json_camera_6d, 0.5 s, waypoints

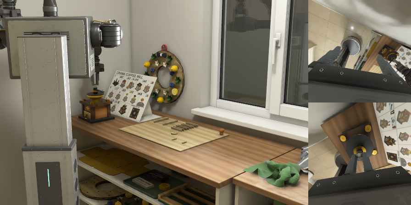R -367 -119 2431, 0 97 23, 86 -12 50, 19. L -775 -385 2118, 0 97 22, 61 -18 78, 110. Base. Camera 666, -1 -97 -23
{"right": {"position": [-0.367, -0.119, 2.431], "rotation": [-0.516, -0.197, 0.833, 0.856, -0.124, 0.501], "gripper": 0.019}, "left": {"position": [-0.775, -0.385, 2.118], "rotation": [-0.796, -0.131, 0.591, 0.605, -0.180, 0.776], "gripper": 0.110}, "base": [0.000, 0.000, 0.000]}

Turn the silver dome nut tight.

{"right": {"position": [-0.367, -0.113, 2.433], "rotation": [0.540, -0.196, 0.819, 0.842, 0.118, -0.527], "gripper": 0.000}, "left": {"position": [-0.775, -0.385, 2.120], "rotation": [-0.796, -0.131, 0.591, 0.605, -0.178, 0.776], "gripper": 0.110}, "base": [0.000, 0.000, 0.000]}
